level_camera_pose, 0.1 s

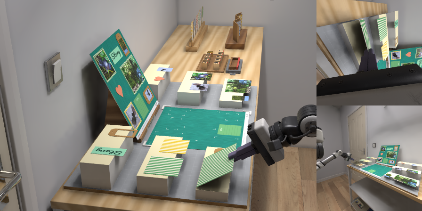R 183 643 1089, -82 54 18, -53 -84 12, 0. Base. Camera 746, -1 41 91, 100 3 0
R546661522418554518447416512000 B500500500

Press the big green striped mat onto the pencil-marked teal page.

R547657528419556518445417513000
